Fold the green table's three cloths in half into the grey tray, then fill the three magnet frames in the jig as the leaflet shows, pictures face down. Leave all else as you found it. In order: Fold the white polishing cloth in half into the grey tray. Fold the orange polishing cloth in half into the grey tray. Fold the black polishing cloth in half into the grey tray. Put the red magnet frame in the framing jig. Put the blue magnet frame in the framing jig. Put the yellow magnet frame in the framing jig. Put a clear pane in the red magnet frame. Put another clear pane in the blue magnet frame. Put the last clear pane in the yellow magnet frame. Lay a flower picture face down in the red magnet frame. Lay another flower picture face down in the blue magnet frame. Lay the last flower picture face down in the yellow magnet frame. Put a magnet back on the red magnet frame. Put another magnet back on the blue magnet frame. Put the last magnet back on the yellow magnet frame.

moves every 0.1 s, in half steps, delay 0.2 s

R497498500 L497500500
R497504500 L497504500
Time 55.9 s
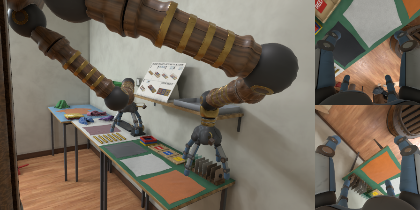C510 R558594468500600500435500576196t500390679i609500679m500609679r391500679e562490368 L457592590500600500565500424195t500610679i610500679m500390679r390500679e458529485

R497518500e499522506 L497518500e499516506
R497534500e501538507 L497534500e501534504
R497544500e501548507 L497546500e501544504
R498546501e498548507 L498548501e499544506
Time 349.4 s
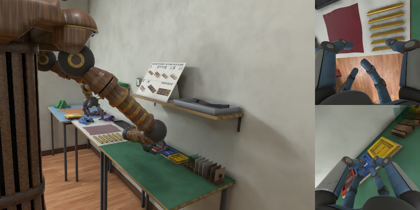C510 R520629603582542539465591476018t500482679i519500679m500519678r481500678e503565487 L372601691512594532594500466123t500583679i570500679m500440679r513500656e437534595

R533502444528512506500
R533504444528512506500
R533504444529512508500
R533506444528510506500
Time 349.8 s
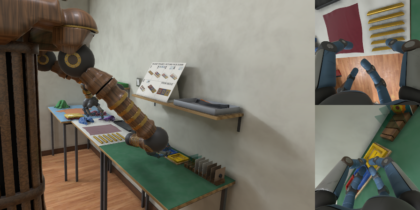C510 R528630590583537542458591503018t500482679i519500679m500519678r481500678e504570468 L372600691512594532594500466123t500583679i570500679m500440679r513500656e437534595

R534506446529510505500
R534506446529512505500
R533506444528512506500
R533506444528510506500
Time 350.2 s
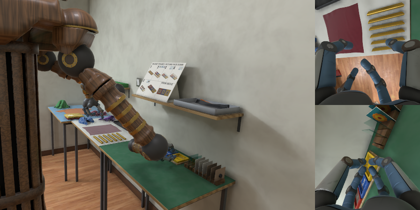C510 R536631578585532542455585527018t500482679i519500679m500519678r481500678e503573454 L372600691512594532594500466123t500583679i570500679m500440679r513500656e437534595

R535506445528510506500
R537508446526510508500
R535508450525510506500
R536508465518508504500
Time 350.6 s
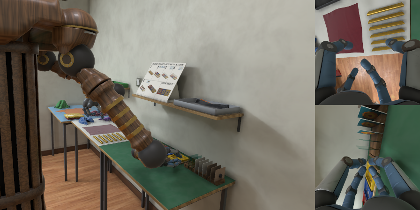C510 R544633566586528542453575547018t500482679i519500679m500519678r481500678e501574442 L372600691512594532594500466123t500583679i570500679m500440679r513500656e437534595

R536508485510504503500
R529504498504502502500
R519502505
R515500509
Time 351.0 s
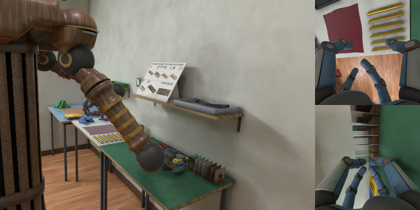C510 R552635562587526541453568556018t500482679i519500679m500519678r481500678e500574438 L373600691511594532594500466123t500583679i570500679m500440679r513500656e437534595

R513498510
R512498509
R511498507
R511498507
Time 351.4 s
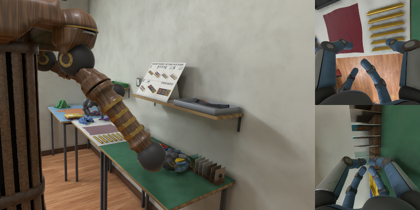C510 R555635564587526541453569556018t500482679i519500679m500519678r481500678e501574440 L373600691511594532594500466123t500583679i570500679m500440679r513500656e437534595

R511498507
R508498504502500499500
R505498504
R502498503
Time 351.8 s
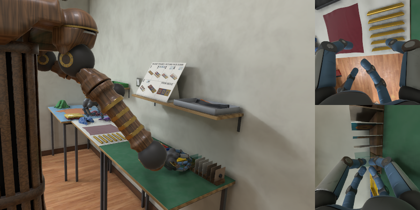C510 R557635566587526541453568556018t500482679i519500679m500519678r481500678e501574442 L373600691511594532594500466123t500583679i570500679m500440679r513500656e437534595

R501498502
hold
hold
hold
hold
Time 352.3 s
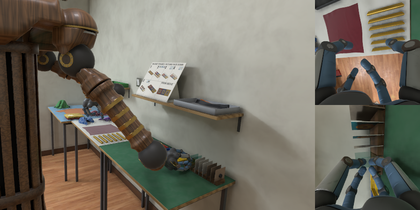C510 R558635567587526541453568556018t500482679i519500679m500519678r481500678e501574442 L373600691511594532594500466123t500583679i570500679m500440679r513500656e437534595

hold
R497498500
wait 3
R499498498500498500500t500505500i496500500m500496500r504500500
R499498498500496500500
R500498497500494500500t500505500i495500500m500496500r504500500
R500500497500492500500t500505500i495500500m500495500r505500500
R500498497500490500500t500506500i495500500r500499500
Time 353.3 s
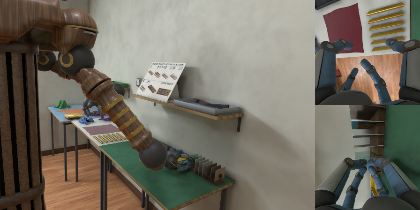C510 R558635567586526544452568555010t500486679i515500679m500515679r484501679e502573441 L373600691511594532594500466123t500583679i570500679m500440679r513500656e437534595

R500498497500490500500t500503498i497500498m501497498r504499498
R500498497500490500500t500507495i490500494m501491494r511499494
R499498498500490500500t500510492i484500489m501484489r517499489
R499498498500492500500t500512492i483500489m501484489r517499489
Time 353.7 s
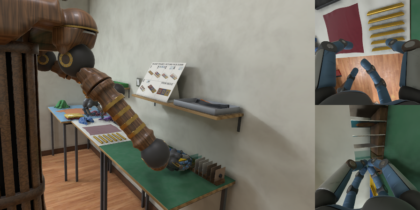C510 R558635566583526550448569551006t500488679i513500679m499513678r486501679e505570438 L373600691511594532594500466123t500583679i570500679m500440679r513500656e437534595

Rt500511493i484501490m501485491r516499490
R499498498500498500500i485501491
hold
Rr515498491
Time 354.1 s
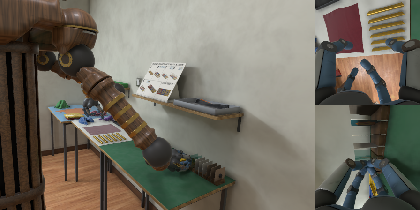C510 R558635566581526553446568549004t500489678i511500678m499512677r487501677e506569437 L373600691511594532594500466123t500583679i570500679m500440679r513500656e437534595

hold
hold
R499488498
R496478498
R494466499
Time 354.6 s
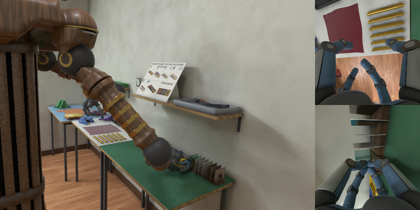C510 R558635566581526553446568549004t500489678i511500678m499512677r487501677e506569436 L373600691511594532594500466123t500583679i570500679m500440679r513500656e437534595

R491458502e516482498
R480456513492498496500
R468460530482494493500
R462470542477492493500i485502491r514497491
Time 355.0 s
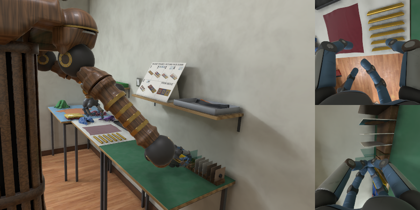C510 R556626567581526553446570547004t500489678i511500678m499512677r487501677e509565435 L373600691511594532594500466123t500583679i570500679m500440679r513500656e437534595

R463480544473492491500
R466488541471490492500
R470490536471490492500
R476490531470490490500
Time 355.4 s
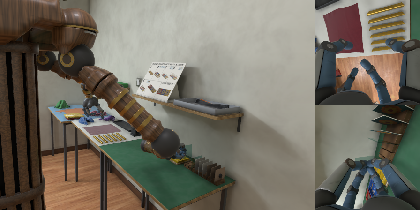C510 R548622577579532553448581528004t500489678i511500678m499512677r487501677e514561445 L373600691511594532594500466123t500583679i570500679m500440679r513500656e437534595

R478492530470490490500
R481494528470490490500
R480496526470490490500
R482494526470490490500
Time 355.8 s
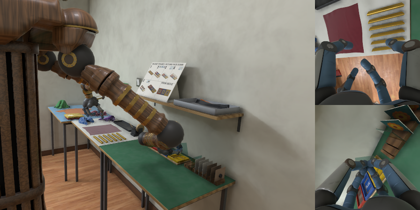C510 R544621583578538551452588507004t500489678i511500678m499512677r487501677e518556453 L373600691511594532594500466123t500583679i570500679m500440679r513500656e437534595

R484494525470490490500
R484494525470490490500
R481496525469490493500m502485491r514496492
R481496525469492493500
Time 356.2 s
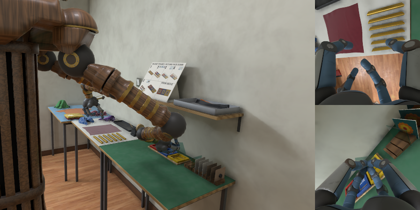C510 R540621589577543547460590483004t500489678i511500678m499512677r487501677e521550465 L372600691511594532594500466123t500583679i570500679m500440679r513500656e437534595

R482496526470492490500
R484496528470490490500
R480498530470490490500
R480498530470490490500
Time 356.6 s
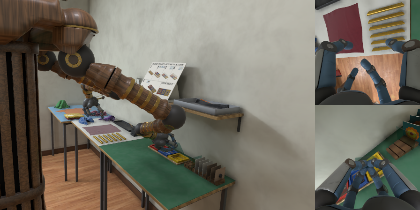C510 R536620595577549541469585457004t500489678i511500678m499512677r487501677e522543480 L372600691511594532594500466123t500583679i570500679m500440679r513500656e437534595

R479500532469490493500
R481502535471490492500
R478502537470490490500
R476506541470490490500
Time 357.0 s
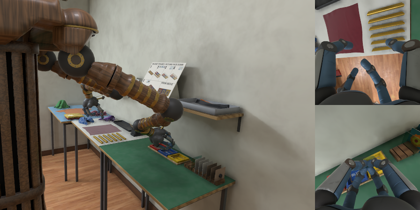C510 R532621603577553535479574436004t500489678i511500678m499512677r487501677e519538494 L372600691511594532594500466123t500583679i570500679m500440679r513500656e437534595

R476508544470490490500
R476512547471490492500
R472516549472492494500
R475520542478494494500
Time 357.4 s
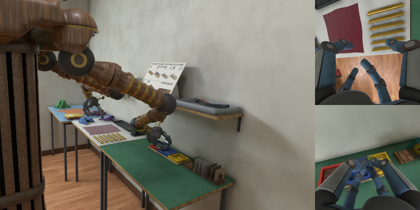C510 R527624613579554529490558419004t500489678i511500678m499512677r487501677e511535510 L372600691511594532594500466123t500583679i570500679m500440679r513500656e437534595

R480520533486494495500
R487518523493496498500
R493512513
R496506505
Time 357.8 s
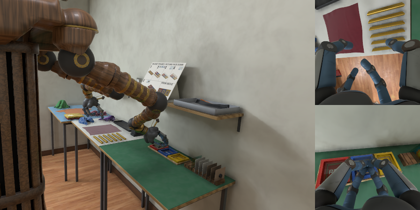C510 R522628621580555525495547412004t500489678i511500678m499512677r487501677e502537521 L372601691512594532594500466123t500583679i570500679m500440679r513500656e437534595

Rt499511494i486503491m503485491r515495492
hold
hold
hold
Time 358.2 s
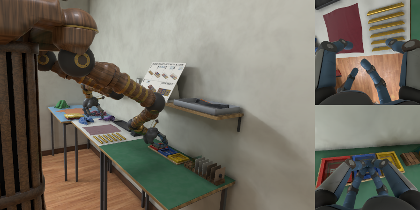C510 R522630622580555525495548412004t500489678i512500678m499512677r487501678e501537522 L372600691512594532594500466123t500583679i570500679m500440679r513500656e437534595

hold
R502496496
hold
hold
hold
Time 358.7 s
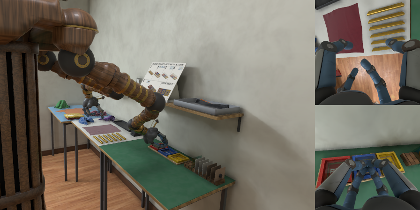C510 R522629622580555525495548412004t500489678i512500678m499512677r488501678e501537521 L372601691512594532594500466123t500583679i570500679m500440679r513500656e437534595

hold
R500500497501500502500
R503502498501500504500
R503502498501498504500
R503504498
R502506499501500502500
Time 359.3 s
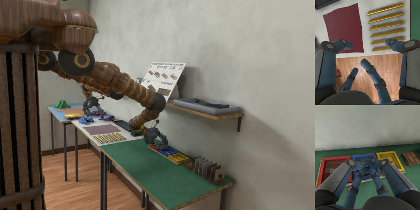C510 R523630622578557526494548412004t500489678i512500678m499512677r488501678e502537520 L372601691512594532594500466123t500583679i570500679m500440679r513500656e437534595

R502506499
R502506499
R502506499
R502506499
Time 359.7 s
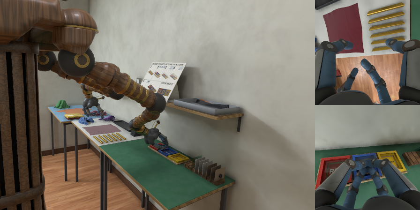C510 R523632622578557526494548413004t500489678i512500678m499512677r487501678e501538520 L372601691512594532594500466123t500583679i570500679m500440679r513500656e437534595

Rt499511493r515494491
R500500497
hold
hold
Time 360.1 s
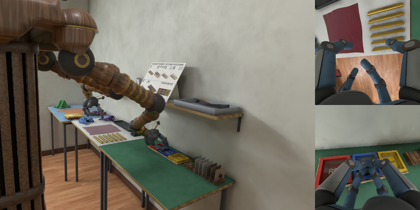C510 R523633622578557526494548413004t500489678i512500677m500512677r487501678e501539521 L372601691512594532594500466123t500583679i570500679m500440679r513500656e437534595

hold
hold
hold
R502496499
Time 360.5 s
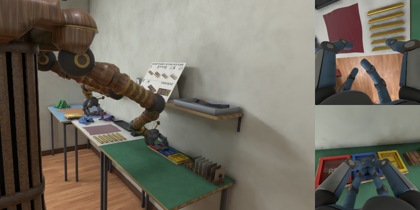C510 R523633622578557526494548413003t500489678i512500677m500512677r487501678e501539521 L372601691512594532594500466123t500583679i570500679m500440679r513500656e437534595

R500494497
R499494498t499511493i486504492m503486492r515493490
R497494500
hold
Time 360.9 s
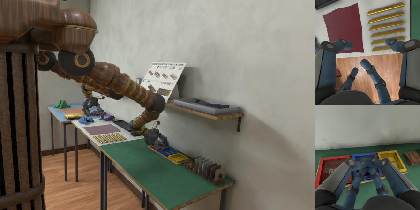C510 R524632623578557526494548413004t500489678i512500677m500512677r488501678e501538520 L372601691512594532594500466123t500583679i570500679m500440679r513500656e437534595

R499496498
hold
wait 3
R498498497498500501500
R498498497498502504500
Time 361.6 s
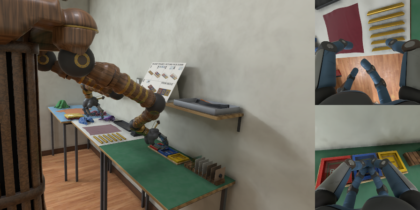C510 R523632623578557526494548413004t500489678i512500678m500512677r488501677e501538521 L372601691512594532594500466123t500583679i570500679m500440679r513500656e437534595

R500500497499502506500
R503502498498502504500
R503502498
R502502499500500503500
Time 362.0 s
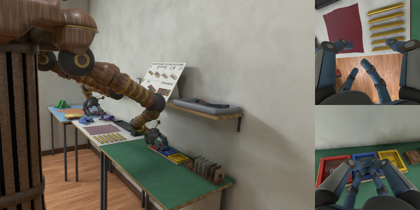C510 R523632623576560524491546412004t500489678i512500678m500512677r488501677e501538521 L372600691512594532594500466123t500583679i570500679m500440679r513500656e437534595

R503502500
hold
R500500497
hold
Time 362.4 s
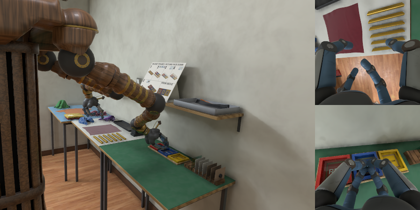C510 R524633623576561524490546412004t500489678i512500678m500512677r488501677e501538521 L372601691512594532594500466123t500583679i570500679m500440679r513500656e437534595

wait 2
Rt500506497i493502496m502493496r508496496
Rt500499500i499500500m500499500r501500500
Ri501500500m500501500r499500500
Rt500499500i502500500m500502500r499500500
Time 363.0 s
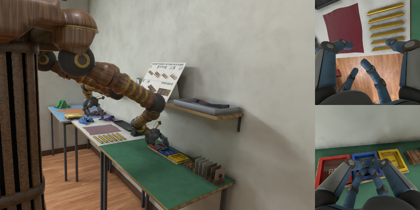C510 R524633623576561524491546412004t500489678i512500678m499512678r487501678e501538521 L372601691512594532594500466123t500583679i570500679m500440679r513500656e437534595

Rt500499499i502501499m501502499r498499499
Rt500498499i503501499m501503499r498499499
Rt500497500m501503500r497499500
R499498498t500497500i502500500r497499500
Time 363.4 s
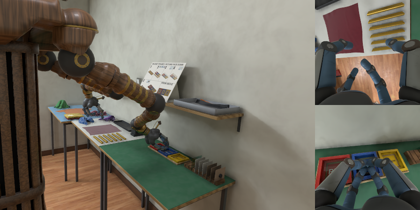C510 R524633623576561524491546412009t500486678i514499678m499515677r485501678e501538521 L372601691512594532594500466123t500583679i570500679m500440679r513500656e437534595

Rt500499500m500500501r499500500
Rm500499500
hold
Rr501500500
R496496495
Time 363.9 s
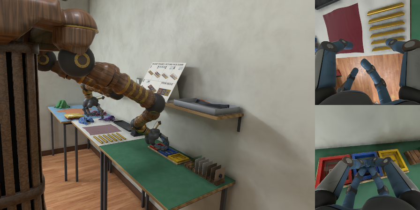C510 R524633623576561524491546412013t500484678i516500677m500516678r483501678e501538521 L372601691512594532594500466123t500583679i570500679m500440679r513500656e437534595

R495494494r501500500
R495492494e499494506
R494492492
R491492492
R491494492
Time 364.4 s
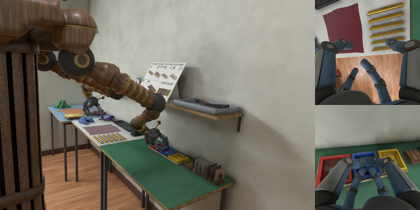C510 R523633623576561524491546412013t500484678i516500677m500516678r483501678e501537521 L372601691512594532594500466123t500583679i570500679m500440679r513500656e437534595

R492498493
R492502493
R494506492
R495508494
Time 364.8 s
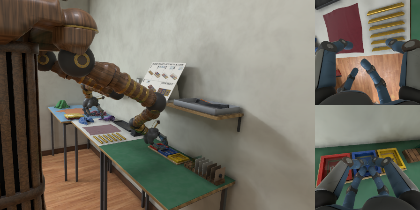C510 R521632621576561524491546412013t500484678i516500677m500516678r483501678e502537520 L372600691512594532594500466123t500583679i570500679m500440679r513500656e437534595

R496508495
R496508495
R496508495
R496508495
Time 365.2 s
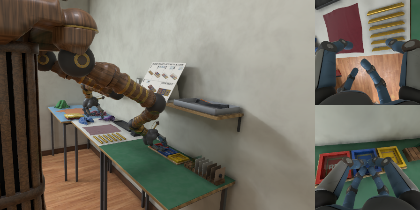C510 R520634621576561524491546412013t500484678i516500677m500516678r484501678e501538520 L372600691512594532594500466123t500583679i570500679m500440679r513500656e437534595

R495506494
R495506494
R495504494
R492500493
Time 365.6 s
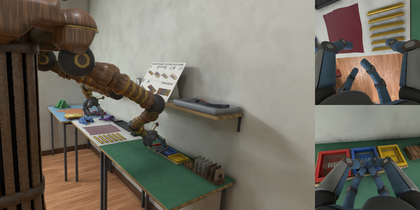C510 R519636620576561524491546412013t500484678i516500677m500516678r484501678e500540520 L372601691512594532594500466123t500583679i570500679m500440679r513500656e437534595

R491496492
R493496491
R495496494t500499500
R496496495t500498501i501500501m500501501r499500501
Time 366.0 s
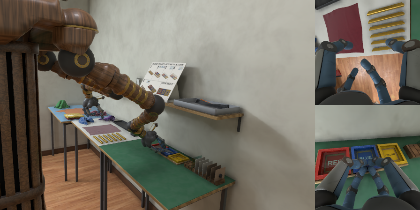C510 R518637619576561524491546412013t500484678i516500677m500516678r484501678e501540520 L372601691512594532594500466123t500583679i570500679m500440679r513500656e437534595

Ri502500501m500502501r498500501
Ri502500501
Rt500499500
Rr499499500
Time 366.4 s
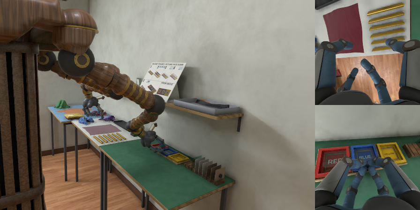C510 R517636618576561524491546412016t500482679i518500678m500518678r482501678e501540520 L372601691512594532594500466123t500583679i570500679m500440679r513500656e437534595

hold
Rm500501500
hold
R498494494
R499488488
R501484482506502501500
R504480472514506502500
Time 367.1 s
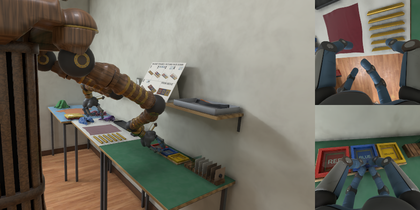C510 R517635617576561524491546412018t500481678i518500678m500519678r481500678e502539519 L372601691512594532594500466123t500583679i570500679m500440679r513500656e437534595

R511480461521510504500
R514482456526512505500
R517486457528512504500
R518490458528512504500
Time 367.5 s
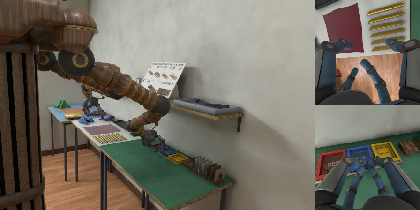C510 R519631610576559528484558420018t500481678i518500678m500519679r481500678e509540509 L372600691512594532594500466123t500583679i570500679m500440679r513500656e437534595

R518494461529512505500
R519496462529512505500
R519496462529512505500
R521496461529512505500
